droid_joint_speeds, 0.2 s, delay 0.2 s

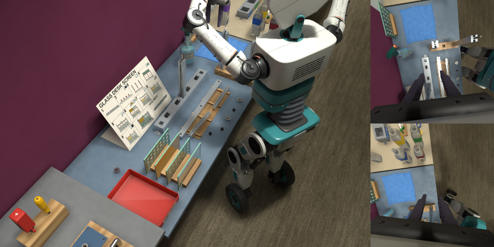R joints 120 53 -94 95 -70 108 -60, 440 -290 1118, 0 0 -100, -97 -25 0, 39. L joints 120 24 -95 78 115 -103 -4, 482 122 1136, -1 1 -100, -86 -51 0, 52. Torso joints 354. Base. Camera -737 989 2108, 56 -31 -77, -50 -87 -1

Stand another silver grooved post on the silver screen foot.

[0.00, 0.00, 0.00, 0.01, 0.00, 0.00, 0.01, 0.70, -0.13, -0.64, -0.04, -0.64, -0.04, 0.09, -0.03, 0.59, 0.003, 0.000, 0.000, 0.00]
